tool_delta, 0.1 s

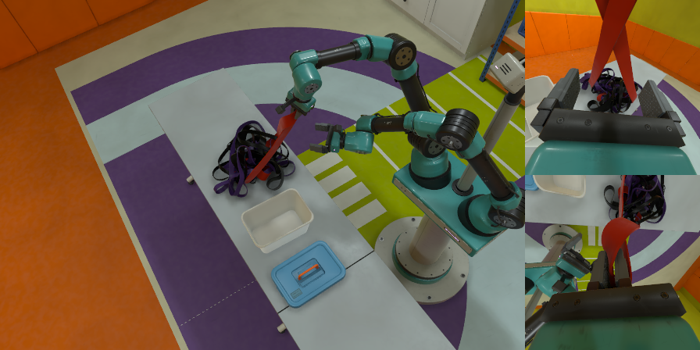R 4 1245 1061, -22 97 8, -73 -22 65, 10. L 75 1411 1069, -96 4 27, 27 -1 96, 94. Camera 1805, -8 84 54, 100 10 0

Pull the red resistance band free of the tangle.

R500500499500500500497 L502500510501503500500
